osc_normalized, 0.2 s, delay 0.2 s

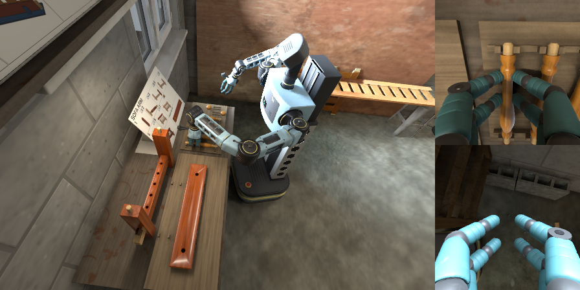R 270 -440 741, 45 0 -89, 0 -100 0, 19, tips 18 -18 131, 19 18 131, -19 17 131, -19 -17 131. L 536 105 832, 1 0 -100, -27 -96 0, 7, tips 19 12 130, 19 -12 130, -19 -13 131, -19 13 131. Base. Camera 573 805 1742, -14 -59 -80, -99 16 5

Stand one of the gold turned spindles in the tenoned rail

[0.000, 0.000, 0.000, 0.000, 0.000, 0.000, 0.66, 0.000, 0.000, 0.000, 0.000, 0.000, 0.000, 0.000, 0.000, 0.000, 0.000, 0.000, 0.000, 0.002, 0.004, 0.191, -0.016, -0.009, -0.014, 1.00, 0.000, 0.000, 0.000, 0.000, 0.000, 0.000, 0.000, 0.000, 0.000, 0.000, 0.000, 0.000, 0.000, 0.000, 0.000]
